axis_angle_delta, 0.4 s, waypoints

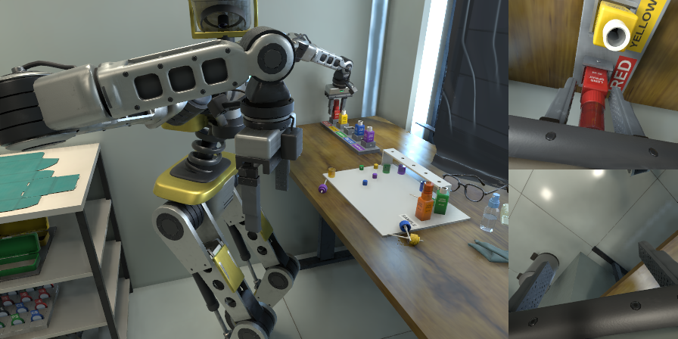R 282 -371 287, 0 0 -100, 0 100 0, 110. L 160 786 70, -12 16 -98, -81 -59 0, 43. Base. Camera 451 -810 569, -36 82 -44, 92 38 -3

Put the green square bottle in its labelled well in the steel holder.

right position: 0.0 0.1 0.0
left position: -0.1 0.0 0.8; rotation: -0.81 0.27 -0.52 0.2; gripper: 4.4
base: 0.0 0.0 0.0
